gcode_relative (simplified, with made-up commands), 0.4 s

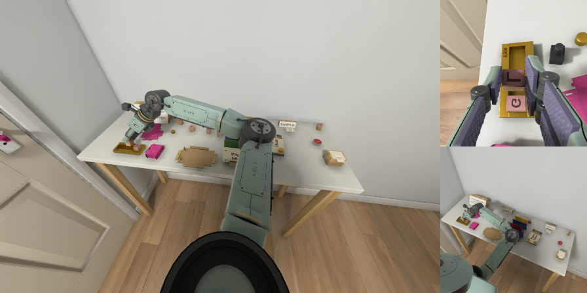R 686 432 80, -7 72 -69, 98 -6 -17, 27. Base. Camera 237 6 503, 70 5 -71, 7 -100 0

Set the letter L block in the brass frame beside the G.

G91 G1 X0.8 Y-0.5 Z-18.6 A0.0 B0.0 C0.0 S0.9
